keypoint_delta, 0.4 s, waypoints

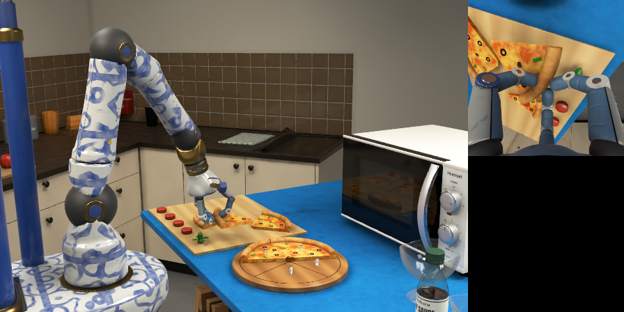R -61 512 1462, 27 95 13, -95 29 -14, 15, tips 0 -21 132, 10 9 131, -10 9 131. Base. Camera 579, 0 22 97, 100 2 0

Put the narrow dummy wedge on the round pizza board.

R583478453447518481482498517t500510494i501491497m499491497
